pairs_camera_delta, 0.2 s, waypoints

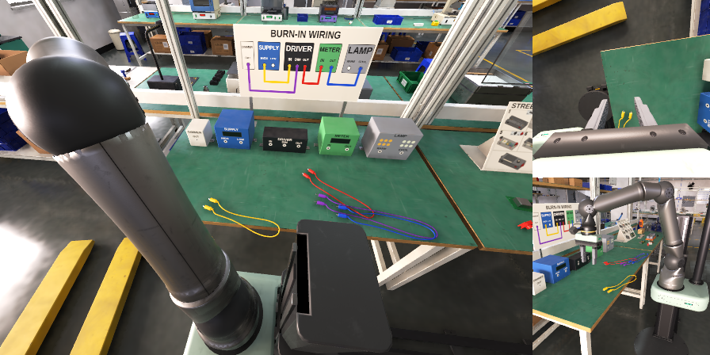R -406 -78 609, -4 67 75, 16 -73 66, 47. Base. Head -84 48. Camera 660, 0 -67 -74

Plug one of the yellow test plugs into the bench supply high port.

position x=+48 y=+27 z=+29 rotation rx=+0.5 ry=+0.3 rz=+4.1 grip=-21 | head pan=+0.2 tilt=+0.0
